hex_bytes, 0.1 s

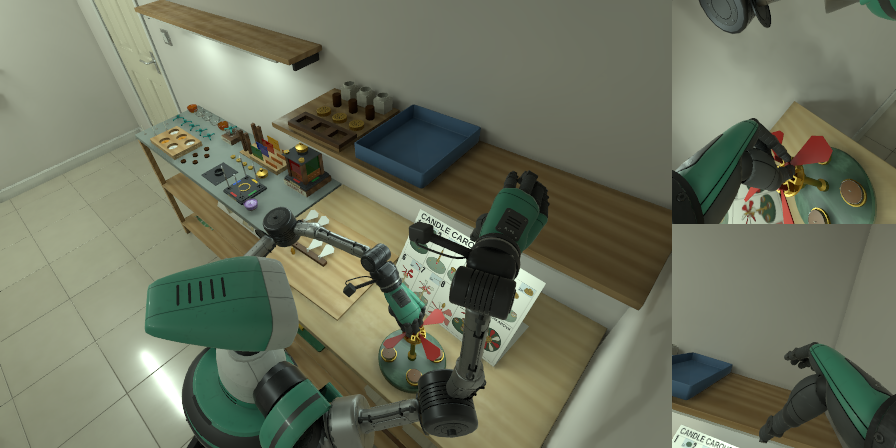R 226 456 481, 18 64 75, 58 -68 45, 96, tips 15 -12 123, 21 106 124, 4 106 125, -13 107 122, -28 104 102. L 104 937 536, 15 99 -4, -51 12 85, 0, tips 15 -36 125, 16 -56 126, 7 -44 68, -10 -41 61, -21 -40 55. Base. Camera 1133, -6 70 71, 100 9 0

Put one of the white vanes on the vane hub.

8008008008008008000008008008008008008008008008008008008008008008008047FC7D9800800800F788008008008057F180080080681980080080D802801814800800800
